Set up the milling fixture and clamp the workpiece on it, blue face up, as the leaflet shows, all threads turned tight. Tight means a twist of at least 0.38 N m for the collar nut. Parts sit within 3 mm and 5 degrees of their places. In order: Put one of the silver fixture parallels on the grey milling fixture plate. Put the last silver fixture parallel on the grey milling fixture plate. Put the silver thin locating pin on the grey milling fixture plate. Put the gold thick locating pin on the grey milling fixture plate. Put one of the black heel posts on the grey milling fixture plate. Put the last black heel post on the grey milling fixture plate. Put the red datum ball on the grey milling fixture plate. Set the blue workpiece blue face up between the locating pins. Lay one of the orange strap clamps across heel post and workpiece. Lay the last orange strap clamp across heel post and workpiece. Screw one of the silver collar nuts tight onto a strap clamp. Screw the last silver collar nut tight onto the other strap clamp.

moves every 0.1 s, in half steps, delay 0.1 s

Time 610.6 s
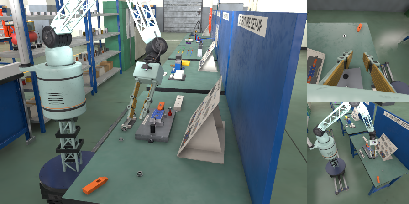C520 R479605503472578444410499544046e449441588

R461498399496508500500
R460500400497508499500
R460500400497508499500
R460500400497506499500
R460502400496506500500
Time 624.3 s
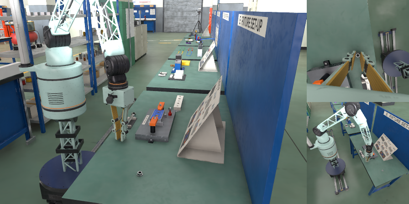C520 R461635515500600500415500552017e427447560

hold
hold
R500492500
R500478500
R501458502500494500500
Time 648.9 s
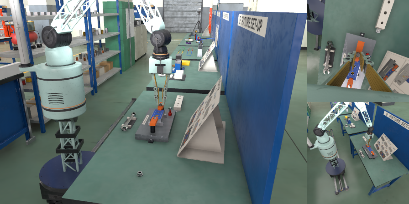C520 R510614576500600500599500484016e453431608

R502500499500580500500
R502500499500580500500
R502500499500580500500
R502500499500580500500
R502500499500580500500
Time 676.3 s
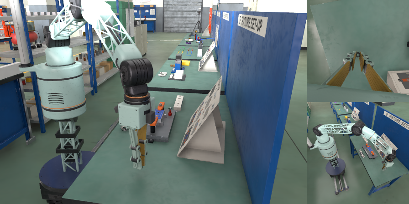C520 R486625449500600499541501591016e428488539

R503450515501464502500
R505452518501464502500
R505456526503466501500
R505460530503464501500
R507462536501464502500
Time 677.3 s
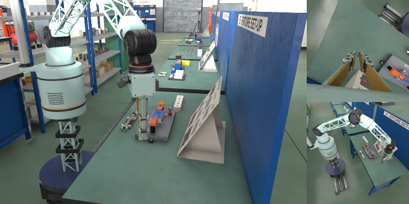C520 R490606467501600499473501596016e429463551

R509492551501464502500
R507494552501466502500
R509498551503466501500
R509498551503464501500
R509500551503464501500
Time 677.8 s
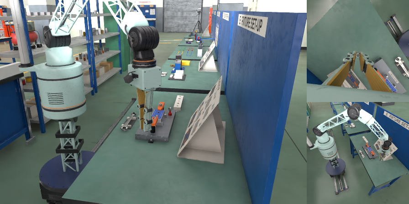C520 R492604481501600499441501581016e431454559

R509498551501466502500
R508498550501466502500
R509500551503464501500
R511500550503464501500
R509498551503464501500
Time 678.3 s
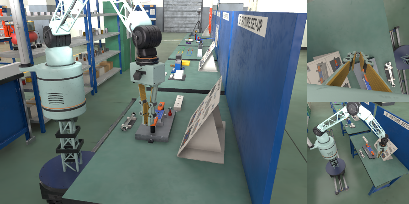C520 R495604495500600499417501556016e433447566

R509500551501464502500
R509500551501466502500
R509498551503466501500
R509500551503464501500
R509502551503464501500
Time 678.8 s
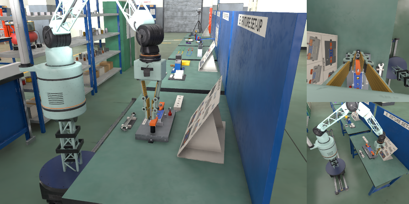C520 R497604510500600499403500525016e436441574

R509500551503466501500
R508500550502464499500
R509502551500464500500
R509504551501466502500
R510504548503466501500
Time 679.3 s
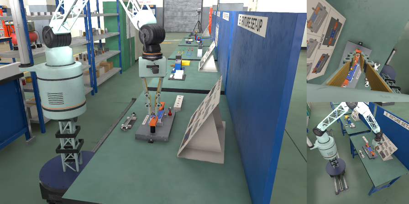C520 R500605524500600499400500490016e439437581

R508504542503470501500
R507506536502474499500
R506512527502482499500
R503520519501490502500
R502524511
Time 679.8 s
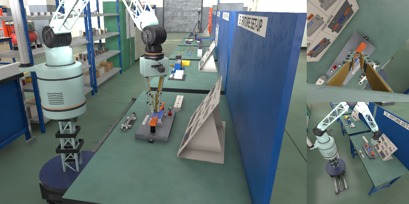C520 R501608533500600500405500469016e441436585

R501522502502498499500
R499512498
hold
hold
hold
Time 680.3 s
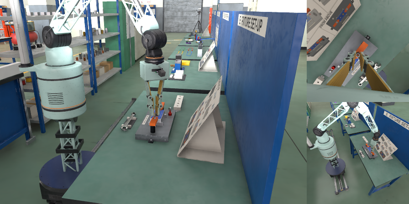C520 R501611533500600500405500468016e442438584

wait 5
R500504500
R499508498
R499510498
R500508500
R500506500
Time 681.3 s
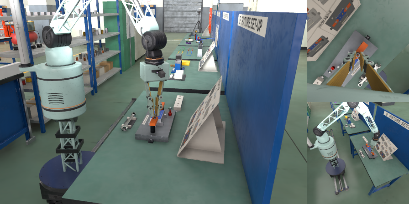C520 R501613533500600500405500468016e443439583

R500506500
R500508500
R500506500498506501500
R500506500500534500500
R500506500500564500500
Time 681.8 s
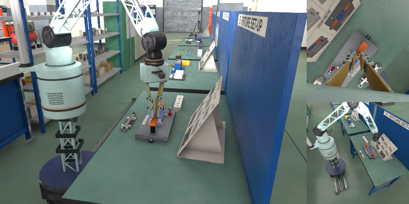C520 R501613533500600500404500474016e443439583

R500506500500578500500
R500506500500580500500
R500506500500580500500
R500506500500580500500
R500506500500580500500
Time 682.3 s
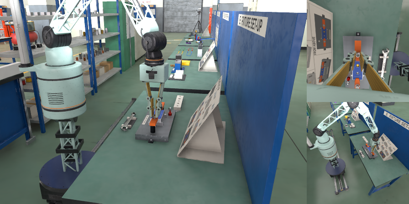C520 R501613533500600500411500546016e443439583

R500506500500580500500
R500506500500580500500
R500506500500580500500
R500506500500580500500
R500506500502580499500
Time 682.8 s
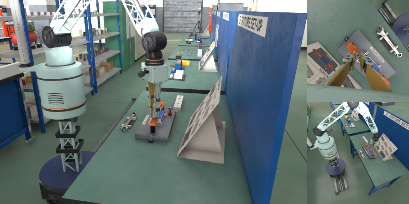C520 R501614533500600499461500592016e443439584

R500506500502580499500
R500506500500580500500
R500506500500580500500
R500506500500580500500
R500506500500580500500
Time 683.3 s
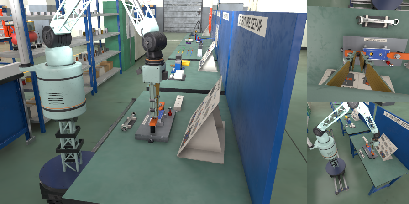C520 R501614533500600500543500590016e443439584

R500504500500580500500
R500504500500580500500
R500504500500580500500
R500504500500580500500
R500504500500582500500
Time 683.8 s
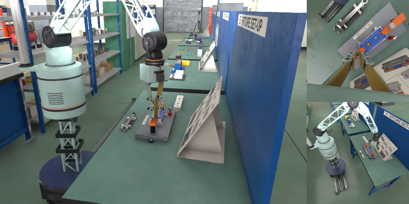C520 R501614533500600500594500535016e443439583

R500504500500580500500
R499504498499580498500
R500504500499580498500
R500504500500580500500
R500504500502580499500
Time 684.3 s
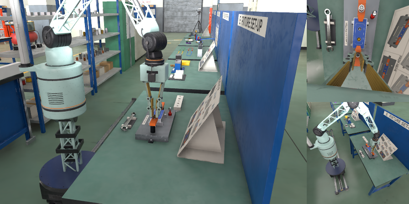C520 R501614533500600500592500460016e443439584

R499504498500580500500
R499504498500580500500
R500504500500580500500
R500504500500580500500
R500504500500580500500
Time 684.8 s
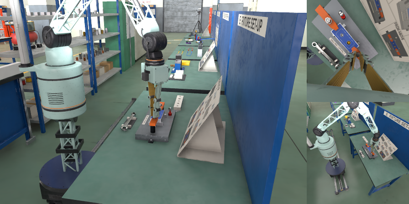C520 R501614533500600500538500407016e443440583

R499504498499580498500
R499504498500580500500
R500502500500580500500
R500502500500574500500
R500502500500546500500
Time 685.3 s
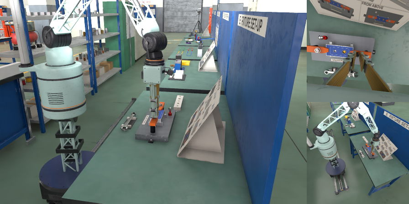C520 R501614533500600500463500407016e443440583

hold
hold
hold
R500502500500500500510
R500502500500500500509
hold
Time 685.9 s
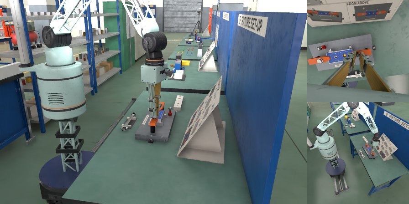C520 R501614533500600500451500413016e443440583

hold
hold
hold
R500500500500482500500
R500500500500448500500
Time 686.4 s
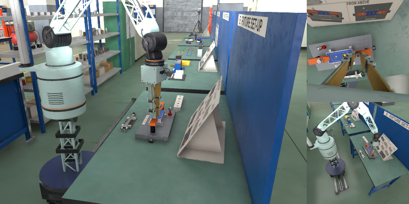C520 R501614533500600500456500410025e443440583

R500500500500426500500
R500500500500420500500
R500500500500420500500
R500500500500420500500
R500500500500420500500
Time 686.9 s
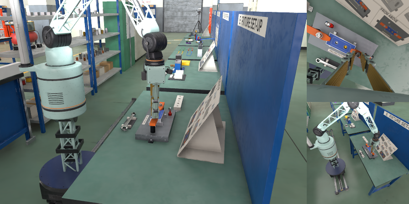C520 R501614533500600500522500403025e443440583

R500500500500420500500
R499500498500422500500
R499500498500422500500
R500500500500420500500
R500500500500420500500
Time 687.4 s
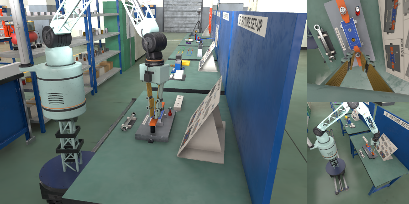C520 R501614533500600500588500453025e443440583

R500500500500420500500
R500500500500420500500
R500500500500420500500
R500500500500422500500
R500500500500422500500
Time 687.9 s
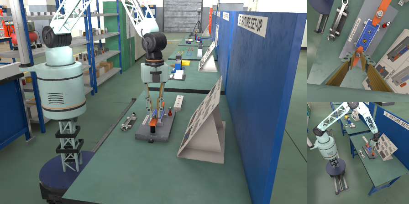C520 R501614533500600500596500528025e443440583

R500500500500420500500
R500500500500420500500
R500500500500420500500
R500500500500420500500
R500500500500422500500
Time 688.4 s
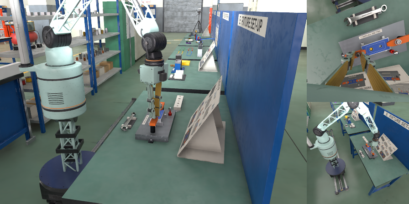C520 R501614533500600500555500584025e443439583

R500500500500420500500
R500500500500420500500
R500500500500420500500
R500500500498420501500
R500500500498422501500
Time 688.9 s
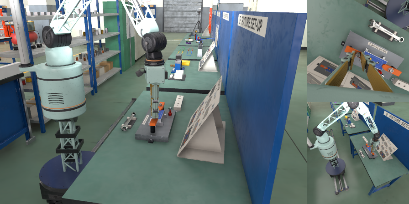C520 R501614533500600500472500596025e443440583

R500498500500422500500
R500500500500420500500
R500500500500420500500
R500500500500420500500
R500500500500420500500
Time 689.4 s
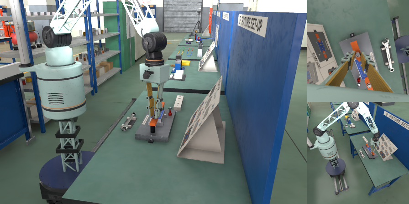C520 R501614533500600500413500549025e443439583

R500500500500422500500
R500500500500424500500
R500500500500452500500
R500500500500484500500
hold
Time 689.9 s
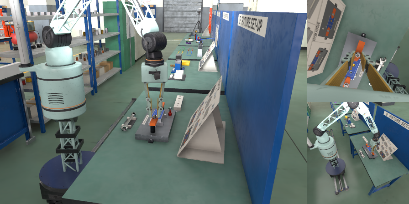C520 R501614533500600500400500498025e443439583

hold
R500500500500502500484
hold
R500500500500500500500
hold
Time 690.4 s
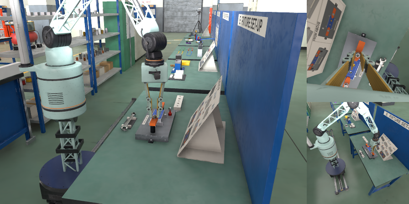C520 R501614533500600500400500499017e443439583

hold
hold
R500500500500516500500
R500500500500548500500
R500500500500572500500
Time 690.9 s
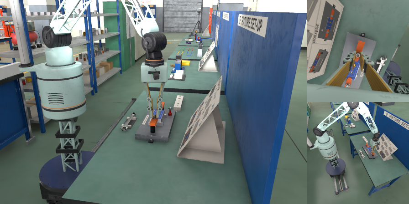C520 R501614533500600500401500516016e443439583

R500500500500580500500
R500500500500580500500
R500500500500578500500
R500500500500578500500
R500500500500580500500
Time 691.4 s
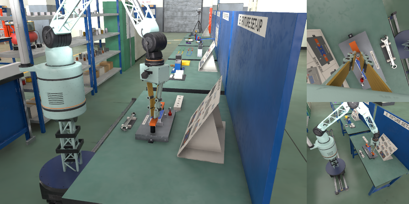C520 R501614533500600500441500580016e443439583

R500500500500580500500
R500500500500580500500
R500500500500580500500
R500500500500580500500
R502500499500578500500
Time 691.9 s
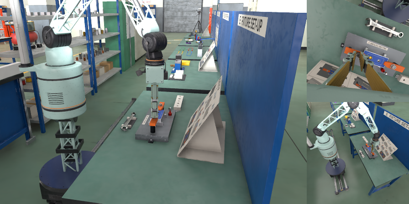C520 R501614533500600500515500599016e443440583

R502500499500580500500
R500500500499580498500
R500500500499580498500
R502500499500580500500
R502500499500580500500
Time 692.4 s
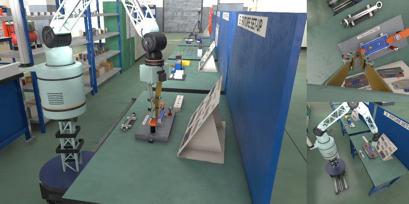C520 R501614533500600500580500560016e444440583

R501500497500578500500
R499500498499578498500
R499500498499580498500
R500500500500580500500
R502500499500580500500
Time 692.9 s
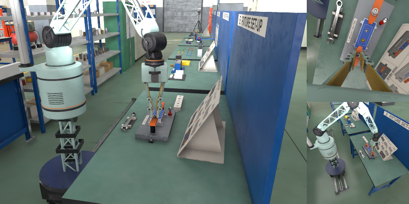C520 R501614533500600500599500487016e443440583

R499500498500580500500
R499500498500580500500
R499500498500580500500
R499500498500578500500
R499500498500578500500
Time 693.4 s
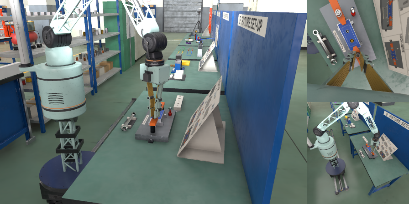C520 R501614533500600500562500421016e443440583

R500500500500580500500
R499500498500580500500
R499500498500580500500
R499500498498580501500
R500500500498580501500
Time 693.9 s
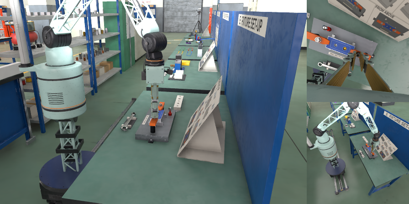C520 R501614533500600500496500400016e443440583

R500500500500576500500
R499500498500550500500
R499500498500520500500
hold
hold
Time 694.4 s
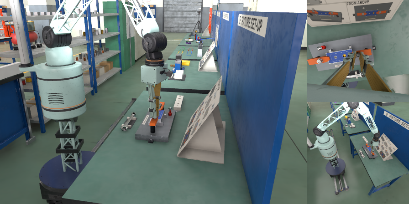C520 R501614533500600500451500413016e443440583

R500500500500498500510
R500500500500498500509
hold
hold
hold
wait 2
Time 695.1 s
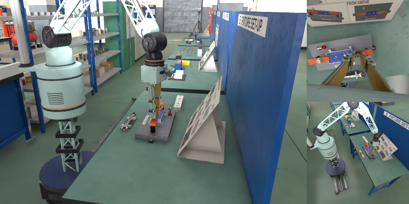C520 R501614533500600500452500412025e443440583

hold
R500500500500488500500
R500500500500456500500
R500500500500428500500
R500500500500420500500
R500500500500420500500
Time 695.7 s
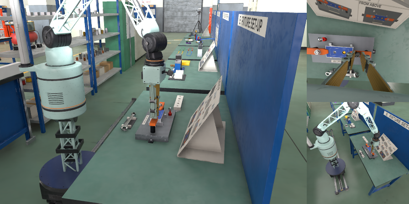C520 R501614533500600500481500402025e443440583

R500500500500420500500
R500500500500420500500
R500500500500420500500
R500500500500420500500
R500500500500422500500
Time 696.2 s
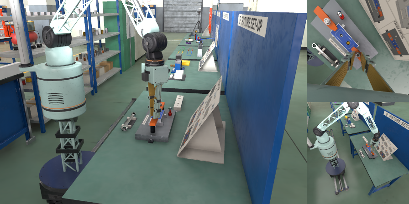C520 R501614533500600500556500417025e444440583

R500500500500422500500
R500500500500420500500
R500500500500420500500
R500500500500420500500
R500500500500420500500
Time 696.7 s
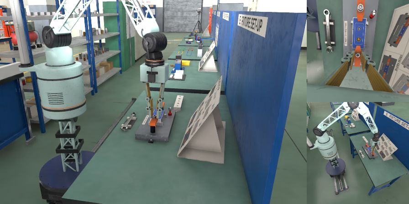C520 R501614533500600500599500487025e444440583

R500500500500420500500
R500500500500420500500
R500500500500420500500
R500500500500422500500
R500500500500422500500
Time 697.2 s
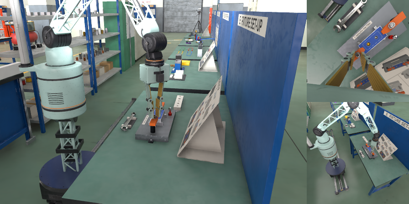C520 R501614533500600500579500561025e443440583

R500500500500420500500
R500500500500420500500
R500500500500420500500
R500500500500420500500
R500500500500422500500
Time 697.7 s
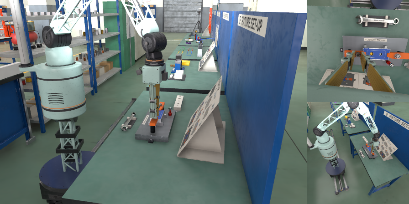C520 R501614533500600500514500599025e443440583

R499500498500422500500
R499500498500420500500
R500500500500420500500
R501500502500420500500
R500500500498420501500
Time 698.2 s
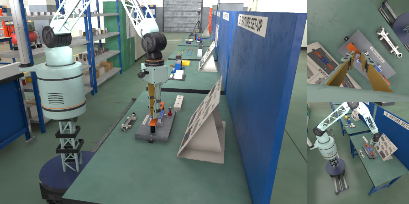C520 R501614533500600500447500585025e443440583

R500500500498422501500
R500500500500422500500
R500500500500420500500
R500500500500420500500
R500500500500444500500
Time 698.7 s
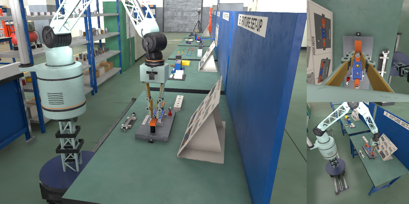C520 R501614533500600500401500515025e443440583

hold
R500500500500498500500
hold
R500500500500500500484
hold
hold
